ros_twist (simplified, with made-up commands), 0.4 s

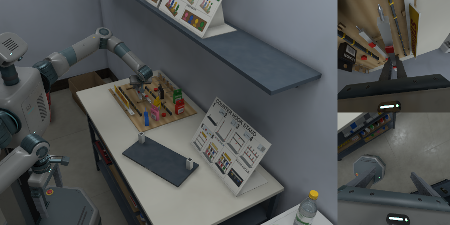R 354 -408 1014, 0 0 -100, 0 -100 0, 128. L 451 613 867, -36 58 -73, -91 -40 14, 15. Base. Camera 876 -1140 1999, -10 80 -60, 99 12 0

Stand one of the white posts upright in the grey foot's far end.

right_twist: {linear: {x: 0.000, y: 0.000, z: 0.000}, angular: {x: 0.00, y: 0.00, z: 0.00}}
right_gripper: {position: 0.128}
left_twist: {linear: {x: 0.065, y: -0.101, z: 0.056}, angular: {x: -0.25, y: 0.31, z: -0.61}}
left_gripper: {position: 0.000}
cmd_vel: {linear: {x: 0.000, y: 0.000}, angular: {z: 0.000}}
